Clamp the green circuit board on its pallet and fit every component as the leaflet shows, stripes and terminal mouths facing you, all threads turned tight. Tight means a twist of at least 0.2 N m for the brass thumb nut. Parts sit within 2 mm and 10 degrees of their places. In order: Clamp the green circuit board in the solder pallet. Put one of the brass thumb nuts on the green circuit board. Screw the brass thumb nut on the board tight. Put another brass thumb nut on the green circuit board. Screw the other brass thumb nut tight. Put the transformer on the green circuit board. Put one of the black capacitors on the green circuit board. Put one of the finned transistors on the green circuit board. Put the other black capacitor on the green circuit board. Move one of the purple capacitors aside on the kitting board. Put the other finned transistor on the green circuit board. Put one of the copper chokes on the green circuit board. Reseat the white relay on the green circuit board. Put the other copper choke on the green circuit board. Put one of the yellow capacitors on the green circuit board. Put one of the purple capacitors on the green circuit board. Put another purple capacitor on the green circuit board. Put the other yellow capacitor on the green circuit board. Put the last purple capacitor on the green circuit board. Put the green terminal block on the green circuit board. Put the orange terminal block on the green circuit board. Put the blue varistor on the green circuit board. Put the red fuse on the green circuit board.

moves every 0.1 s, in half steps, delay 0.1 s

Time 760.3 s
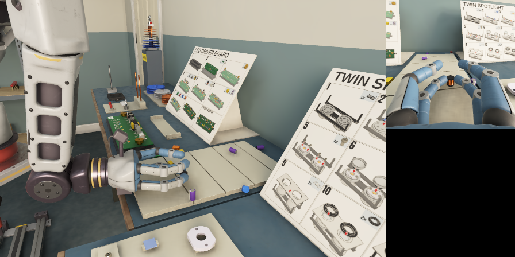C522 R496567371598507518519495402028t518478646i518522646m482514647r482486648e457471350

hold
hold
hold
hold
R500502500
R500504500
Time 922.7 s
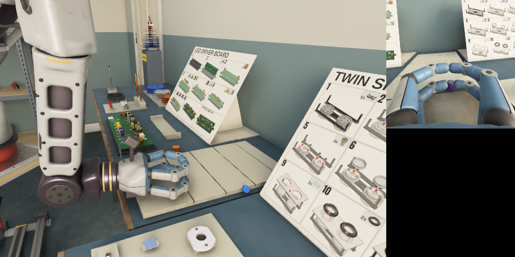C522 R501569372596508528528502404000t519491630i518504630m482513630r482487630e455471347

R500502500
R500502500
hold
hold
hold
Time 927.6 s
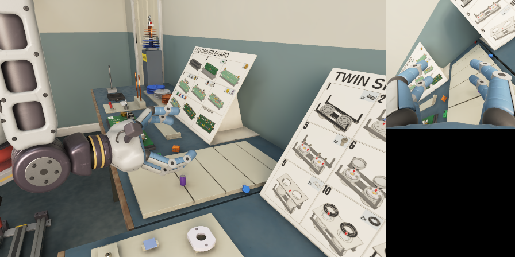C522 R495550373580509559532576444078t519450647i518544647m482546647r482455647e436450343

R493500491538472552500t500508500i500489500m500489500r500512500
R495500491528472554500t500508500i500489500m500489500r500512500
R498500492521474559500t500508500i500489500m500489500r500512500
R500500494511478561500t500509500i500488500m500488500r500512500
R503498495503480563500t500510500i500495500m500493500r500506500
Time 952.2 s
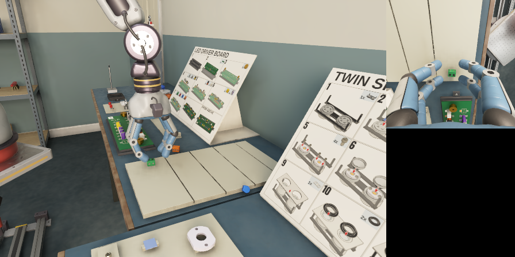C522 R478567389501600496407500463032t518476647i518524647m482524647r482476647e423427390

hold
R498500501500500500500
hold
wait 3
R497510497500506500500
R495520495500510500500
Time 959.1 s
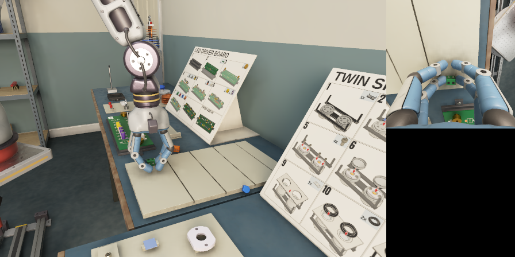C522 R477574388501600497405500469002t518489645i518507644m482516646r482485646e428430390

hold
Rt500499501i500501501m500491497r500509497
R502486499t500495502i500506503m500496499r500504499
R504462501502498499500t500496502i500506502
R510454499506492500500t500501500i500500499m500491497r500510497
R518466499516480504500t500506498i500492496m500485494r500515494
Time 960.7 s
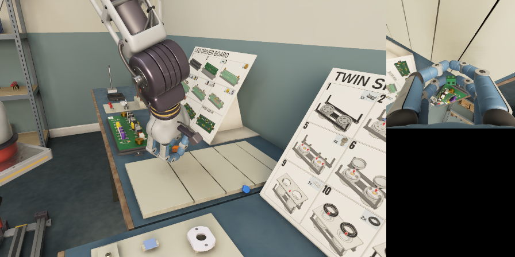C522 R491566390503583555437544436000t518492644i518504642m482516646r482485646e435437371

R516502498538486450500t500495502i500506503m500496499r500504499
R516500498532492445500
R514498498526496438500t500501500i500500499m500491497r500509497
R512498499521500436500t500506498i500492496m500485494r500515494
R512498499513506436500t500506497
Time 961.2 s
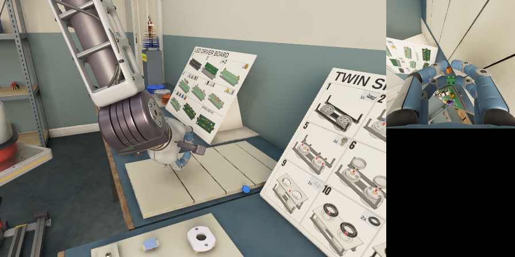C522 R497565390531551580480586453002t518489645i518507644m482516646r482485647e441448355

R512498499504512434500i500495498
R508496500496516435500t500499500i500501500m500490496r500510496
R509496502486520435500t500496502i500506503m500496499r500504499
R509494504476522436500t500496502
R510496506468522438500t500501500i500499500m500491497r500509496
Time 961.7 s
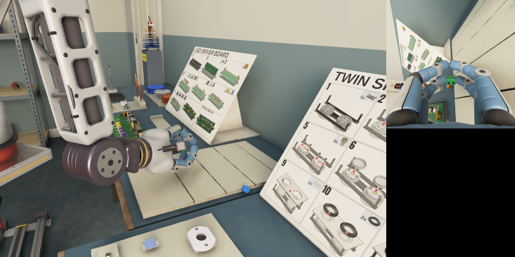C522 R500563390563525573525583450002t518489645i518507644m482517646r482484647e446455351

R510496507458522441500t500506497i500492496m500485494r500515493
R511496509451522445500r500515494
R513498511446520451500
R514502513444518458500t500499500i500501500m500489496r500509496
R513504511448516465500t500495502i500506503m500496499r500503499
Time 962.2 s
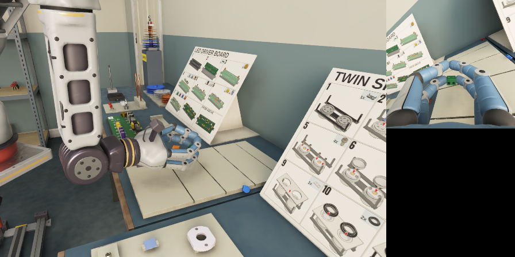C522 R504562391585513551544536418000t518492643i518504643m482516646r482485646e453459359

R511508509456514471500
R510514507467510480500t500501500i500499500m500490497r500509497
R508524506480504489500t500506498i500492496m500485494r500515494
R507524502491502496500
hold
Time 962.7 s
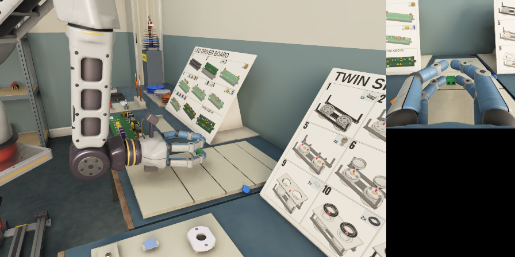C522 R507566393591510540541501409000t518491644i518505643m482516646r482485646e459466364

Rt500499500i500501500m500490496r500510496
Rt500495502i500506503m500496499r500504499
hold
Rt500501500i500499500m500491497r500509497
Rt500506497i500492496m500485494r500515494
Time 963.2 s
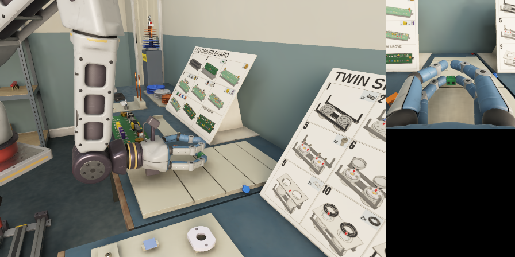C522 R507567393591511540540500408006t518487645i518509645m482516646r482484646e459466365

hold
hold
R500504500t500500501i500501500m500490496r500510496
R500508500t500495502i500506503m500496499r500504499
R502510499502502499500
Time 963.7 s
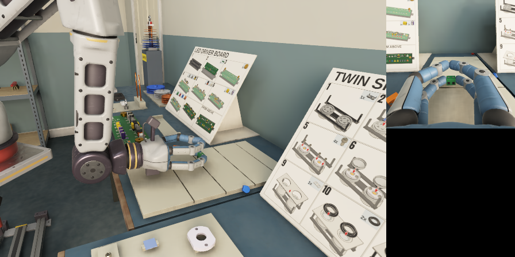C522 R507567393591511540540500408000t518491644i518505643m482516646r482485646e459467365

R502510499t500500499i500499500m500491497r500509497
R502510501t500506497i500492496m500485494r500515494
R502508501
R500506500t500504499
R500506500t500500501i500501500m500490496r500510496
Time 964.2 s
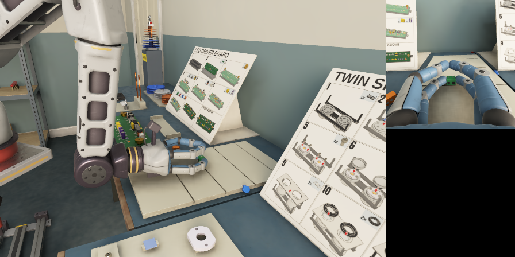C522 R508569393591510539539501408000t518491643i518504643m482516646r482485646e461469365

R500508500t500495502i500506502m500496499r500504499
R500508500
Rt500501500i500499500m500491497r500509497
Rt500506498i500492497m500485494r500515494
R500500500
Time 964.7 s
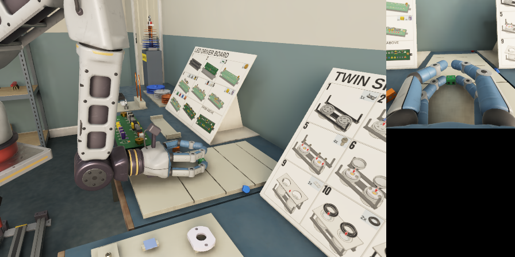C522 R507571393591510539539501408002t518489645i518508644m482516646r482484646e462470364

hold
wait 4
Rt500501499i500498499m500488495r500513495
Rt500495501i500506502m500495498r500505498
Rt500489502i500514503m500503500r500497500
Rt500488503i500517504m500506501r500494501
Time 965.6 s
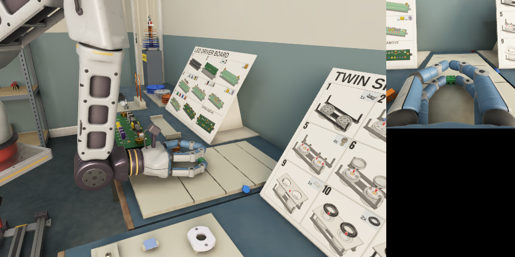C522 R507571393591510539539501408002t518489644i518507643m482516646r482484646e462470364

Rm500506501r500493501
Rr500495500
Rt500499500m500502500r500498500
Ri500501500
hold
hold
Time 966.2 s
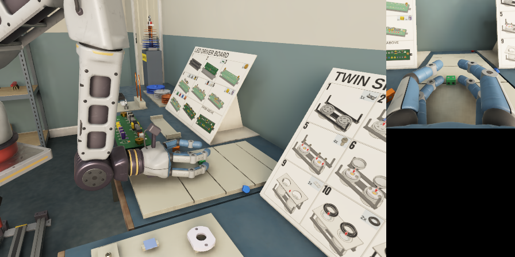C522 R507571393591510539539501408028t518478647i518522647m482522647r482478647e462470364

hold
R500498500
R500492500
R500486500
R500476500
R500472500
R500480500
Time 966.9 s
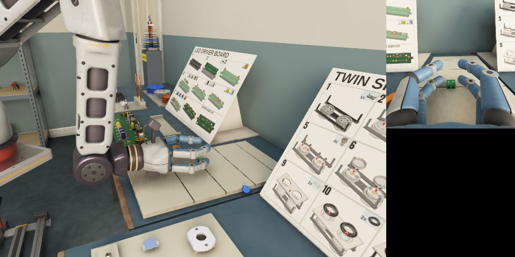C522 R507566393591510539539501408028t518478647i518522647m482522647r482478647e459466365

hold
hold
hold
R500492500507492502500t500503500i500496500m500496500r500504500
R499486498514482506500t500503499i500495499m500496499r500505499
R498486494520466511500t500507498i500490497m500490497r500510497
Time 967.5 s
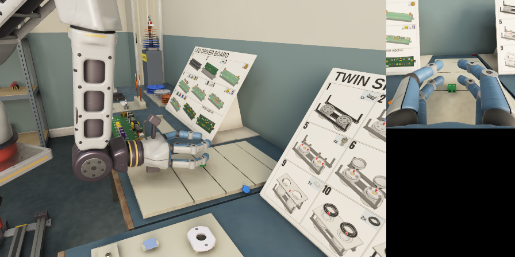C522 R507564393589510545545506411023t518480646i518519647m482520647r482480647e457463363

R498492494521454515500t500501500i500499500m500498500r500501500
R499494490511442518500t500502499i500497499m500497499r500503499
R499496490499436519500t500498501i500504501m500503501r500497501
R500496485483434521500i500503501r500498501
R502498487468436519500
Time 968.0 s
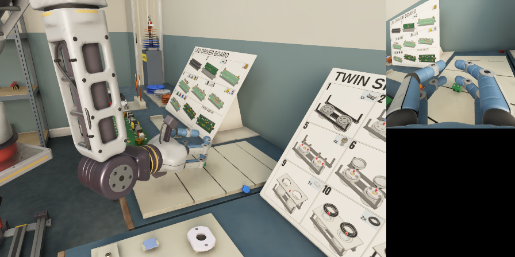C522 R506562392553519583580521444019t518482646i518517646m482517646r482483646e449459351

R504494486455440517500m500501501
R507494490449446517500
R509490493444450514500
R509490495439454511500
R508488498436460508500
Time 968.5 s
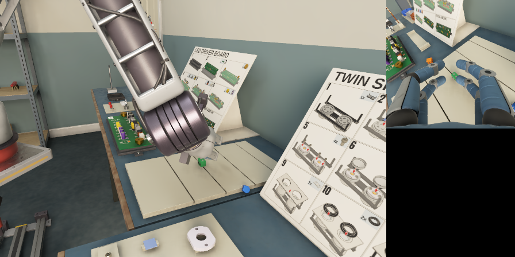C522 R507562389507563578597515479021t518482646i518518647m482518647r482482647e446450362

R506490500433464507500
R505490503432464503500
R505490505431466499500
R506490507430468495500
R505492509431466491500
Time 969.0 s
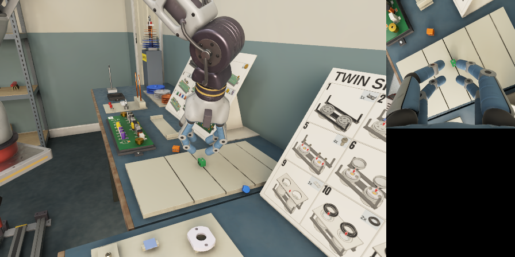C522 R508560388490596526599510503021t518482646i518518647m482518647r482482647e441441381

R501494512434464486500
R499496513436464481500
R497498511446464480500
R496502509455466482500
R496512507468472484500
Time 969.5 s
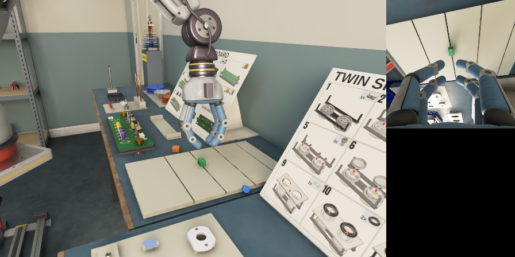C522 R509559389507596474595502532021t518482646i518518647m482518647r482482647e435435397

R498522507480480489500
R498530501490490494500
R498534501
R498522499
R500508500
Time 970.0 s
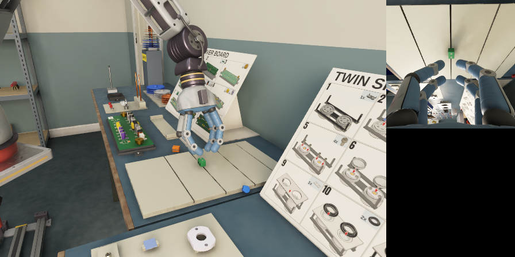C522 R509565390515593466591500540021t518482646i518518647m482518647r482482647e437437400

hold
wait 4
R502510499499500502500
R504520499499500504500
R504526501
R502524499
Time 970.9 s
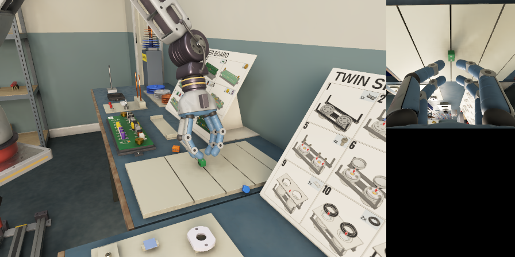C522 R510568389513593466592502540021t518482646i518518647m482518647r482482647e439439401

R500520500
R500512500
R500508500
hold
R500502500
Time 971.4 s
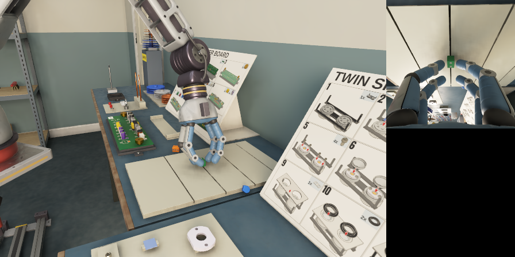C522 R510572389513593466592502540021t518482646i518518647m482518647r482482647e441441401

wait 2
Rt500503500i500497500m500496500r500503500
Rt500504500i500495500m500495500r500505500
Rt500505500m500495500
Rt500504500i500495500m500495500r500505500
Rt500504500i500495500m500495500r500505500
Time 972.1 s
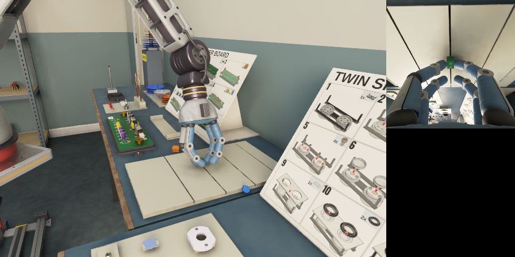C522 R510572390513593466592502540012t518486647i518514647m482513647r482487647e441441401

Rt500503499i500495498m500496498r500504498
Rt500508496i500487494m500489495r500511495
Rt500513493i500480490m500483491r500517491
R500486500t500514493i500480490m500484492r500515492
R499460502t500515494i500479491r500514493
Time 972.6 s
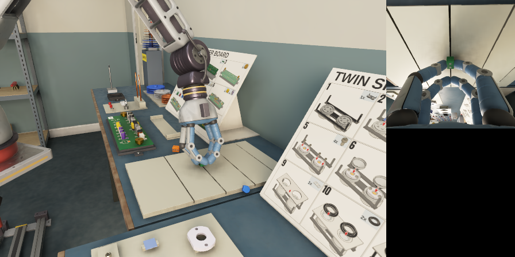C522 R510571390513593466592502540008t518488646i518512646m482505644r482494644e441441401

R484440517t500514494i500479490
R460434543
R438448566
R420474583
R412494592
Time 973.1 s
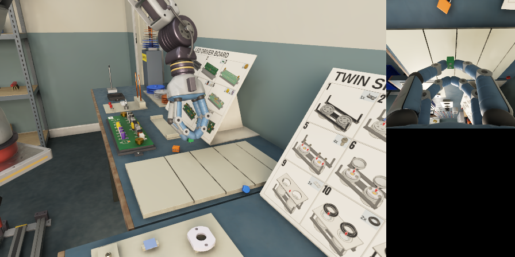C522 R498558402514593466591501540008t518488646i518512646m482505644r482494643e427431406

R409500597
R409502597
R409502597
R409502597502502499500
R409502597
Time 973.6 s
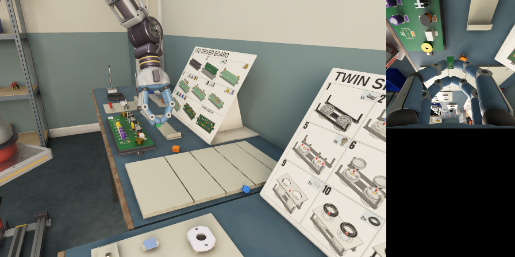C522 R473558427514593465592501540008t518488646i518512646m482505644r482494644e414426417

R409500597
R409500597
R409500597
R409502597
R412502594
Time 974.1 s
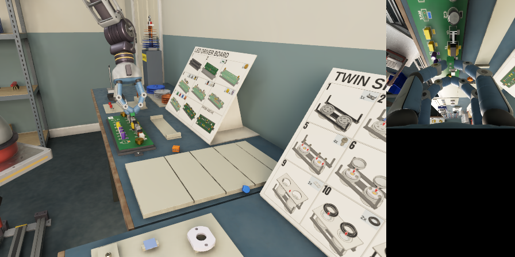C522 R449558452515593465592500540008t518488646i518512646m482505644r482494644e402426428

R417504588
R428514577
R444528560
R465536539502500499500
R483540519
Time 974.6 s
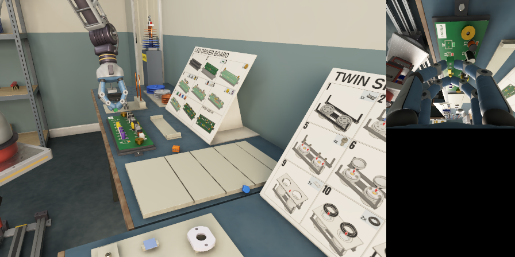C522 R432563469515593465592500540008t518488646i518512646m482505644r482494643e397429440

R494532508
R499518502
hold
hold
hold
hold
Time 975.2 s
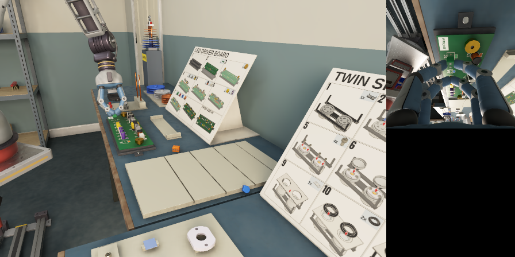C522 R431567470515593466592500540008t518488646i518512646m482505644r482494643e398431443

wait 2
R502502499
R502506499500498500500
R502508499500496500500
R500508500
R500506500
R500506500
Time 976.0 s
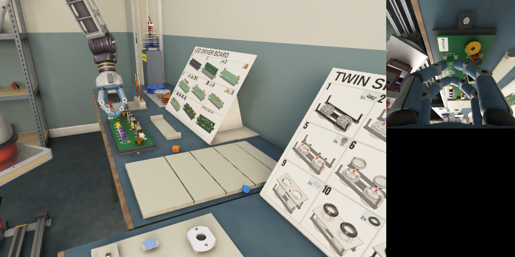C522 R431569470516593466591500541008t518488646i518512646m482505644r482494644e398432444

R500506500
R500506500
R500506500
R500506500
R500506500
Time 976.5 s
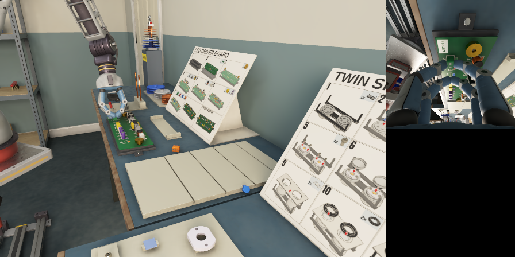C522 R431570470516593466591500541008t518488646i518512646m482505644r482494644e399433445

hold
R500500500
hold
hold
hold
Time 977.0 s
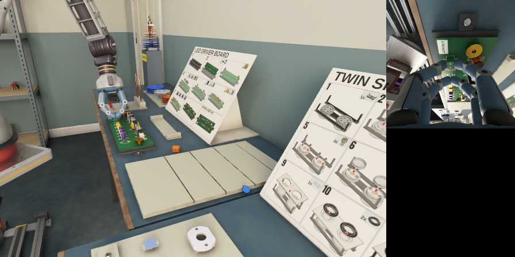C522 R431570470516593466591500541008t518488646i518512646m482505644r482494643e399433445

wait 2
Rt500509496i500486494m500491496r500509496
Rt500502499i500497499m500498499r500502499
Rt500499500i500501500m500501500r500499500
hold
Rt500499500m500501500
Rt500499500i500501500r500499500
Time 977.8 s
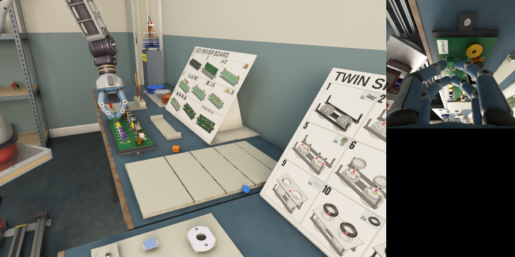C522 R431570470516593466591500541013t518486646i518515646m482508644r482492644e399433445

Rt500496500i500503500m500503500r500497500
Rt500496500i500504500m500503500r500496500
Ri500503500m500505501r500495501
Rt500499500m500507501r500494501
R500498500m500507502r500494502
R500492500r500495502
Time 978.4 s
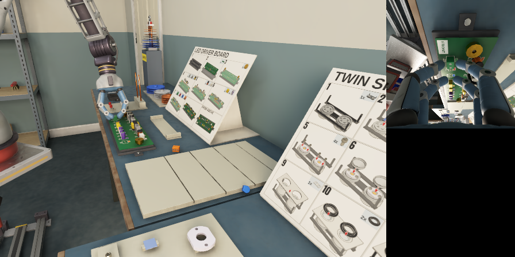C522 R431570470516593466591500541020t518482646i518518647m482515645r482485645e399433445

R500484500m500503501
R500474500
R500470500r500499500
R500482500m500501500r500499500
hold
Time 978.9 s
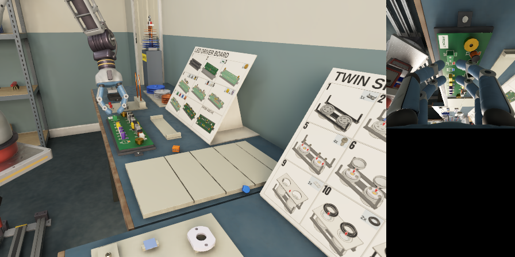C522 R431565470516593466591500541020t518482646i518518647m482518646r482482646e397430441

R500500500
hold
R501494498t500497500i500503500m500503500r500497500
R510478491500502500500t500494500i500506500m500506500r500494500
R523466477500504500500m500505500
R548474455500510500500
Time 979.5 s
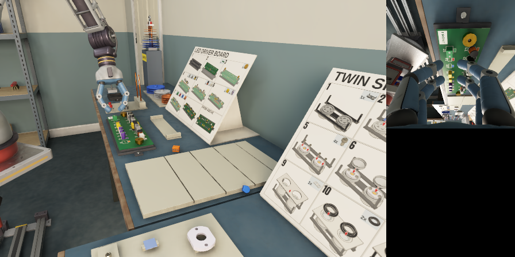C522 R434561468515593466592500540030t518477646i518523647m482523646r482477646e397428437

R569488435500516500500
R583498420500520500500
R586498415502524499500
R590500414502528499500
R590500416502528499500
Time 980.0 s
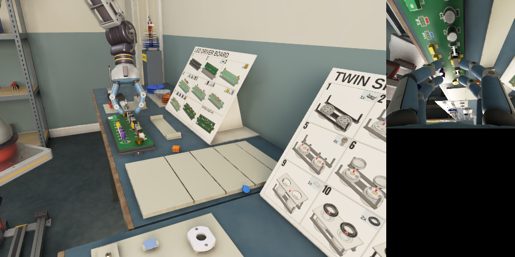C522 R452559450509593465597500524032t518476646i518524647m482524646r482476647e405427429

R588500415500530500500
R588498415500530500500
R588500415500528500500
R585500418501524498500
R579502426501520498500
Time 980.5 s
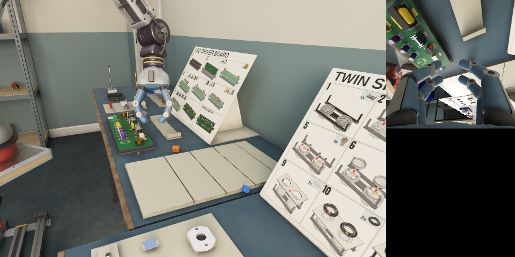C522 R475560428498594465600501497032t518476646i518524647m482524646r482476647e420430419

R567508435499516498500
R551526452498512501500
R532538468500506500500
R517542485
R505532496499500498500
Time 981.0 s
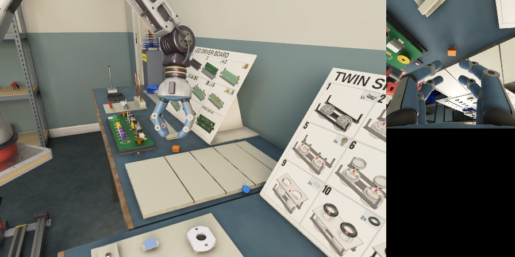C522 R490566415495594467599501486032t518476646i518524647m482524646r482476647e433437413

R501518502
hold
R498500501
hold
R500500500
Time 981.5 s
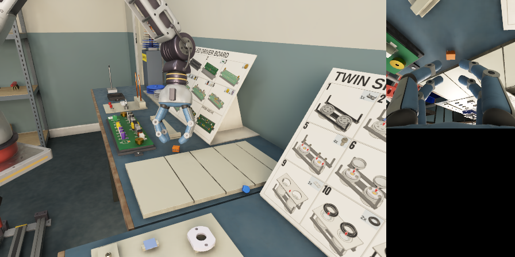C522 R490569415495594466599500486032t518476646i518524647m482524646r482476647e435438414

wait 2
R500510500
R500520500500502500500
R500524500
R500524500
R500520500
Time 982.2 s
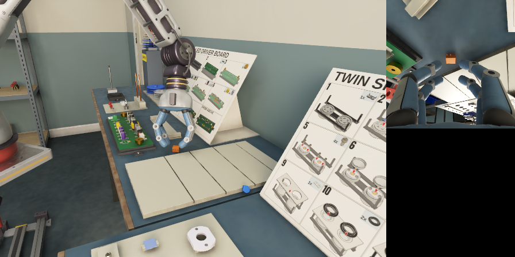C522 R489573415495594466599500485032t518476646i518524647m482524646r482476647e437440415

R501514502
R500508500
R500506500
hold
hold
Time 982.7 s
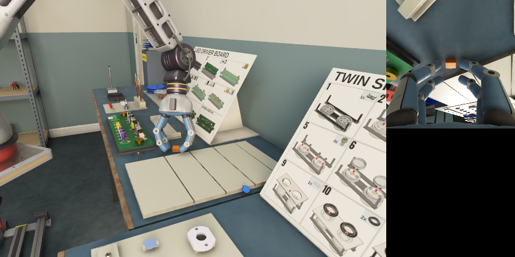C522 R490575415495594466599500485032t518476646i518524646m482524646r482476647e438442415

hold
Rt500503500i500497500m500497500r500503500
Rt500506500i500493500m500493500r500507500
Rt500509500i500490500m500490500r500510500
Rt500501500i500498500m500498500r500502500
Rt500506498i500491497m500491497r500509497
Rt500510496i500485494m500486494r500514494
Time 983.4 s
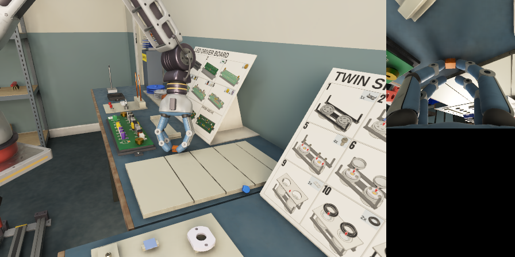C522 R490575415495594466599500485018t518482646i518517646m482516646r482484646e438442415

R502490499t500507498i500490497m500491497r500509497
R501470498
R504460484500486500500
R511464466500466500500i500492497
R516478454500452500500
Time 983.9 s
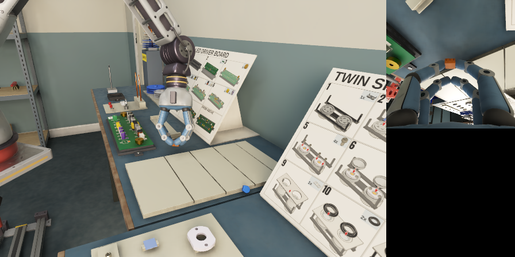C522 R490570413497594466600500492016t518484646i518515646m482507643r482492643e436439414

R516490454498448501500
R513500459498452501500
R512504463500460500500
R509508466500470500500
R509512473499480498500
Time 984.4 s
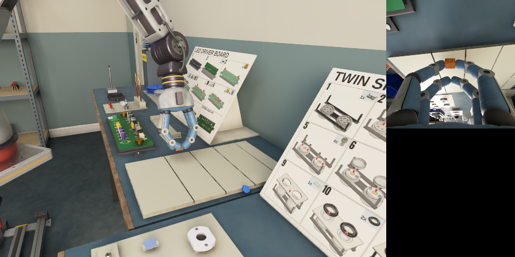C522 R495569401512594468594500535016t518484646i518515646m482507643r482492643e432434406

R507512479499490498500
hold
hold
hold
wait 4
R500502500
